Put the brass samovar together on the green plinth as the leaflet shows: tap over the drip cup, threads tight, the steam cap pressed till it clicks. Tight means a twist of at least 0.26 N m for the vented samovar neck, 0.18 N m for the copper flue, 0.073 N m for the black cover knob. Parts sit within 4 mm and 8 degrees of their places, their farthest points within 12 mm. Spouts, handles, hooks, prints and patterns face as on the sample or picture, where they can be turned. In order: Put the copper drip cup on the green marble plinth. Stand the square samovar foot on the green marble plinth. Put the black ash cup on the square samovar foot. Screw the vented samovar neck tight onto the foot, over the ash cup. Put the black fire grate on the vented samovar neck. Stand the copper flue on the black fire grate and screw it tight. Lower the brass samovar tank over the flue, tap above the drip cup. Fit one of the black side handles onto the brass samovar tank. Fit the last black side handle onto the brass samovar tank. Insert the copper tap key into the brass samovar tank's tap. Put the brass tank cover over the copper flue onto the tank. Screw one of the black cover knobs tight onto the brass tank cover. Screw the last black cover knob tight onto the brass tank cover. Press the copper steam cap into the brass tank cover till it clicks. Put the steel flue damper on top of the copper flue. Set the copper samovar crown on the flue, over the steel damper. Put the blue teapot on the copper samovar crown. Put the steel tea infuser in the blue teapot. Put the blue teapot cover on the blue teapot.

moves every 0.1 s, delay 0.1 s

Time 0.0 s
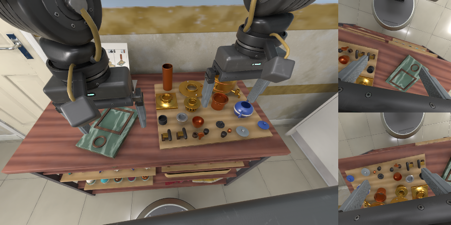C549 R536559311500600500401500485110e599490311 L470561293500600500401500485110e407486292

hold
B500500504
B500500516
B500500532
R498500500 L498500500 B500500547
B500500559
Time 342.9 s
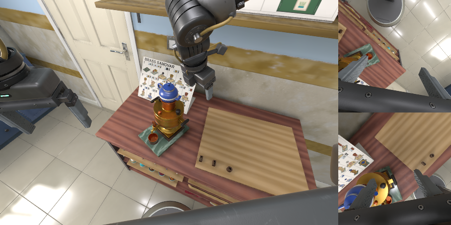C549 R529585351530593521558500418081e559489319 L439562293500600500401500485110e379487270

hold
hold
hold
hold
hold
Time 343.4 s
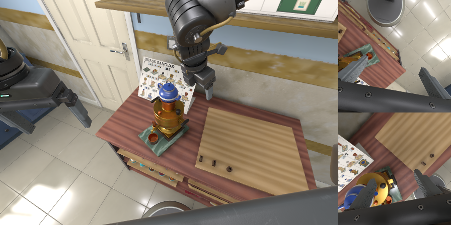C549 R529585351530593521558500418081e559489319 L439562293500600500401500485110e379487270

done
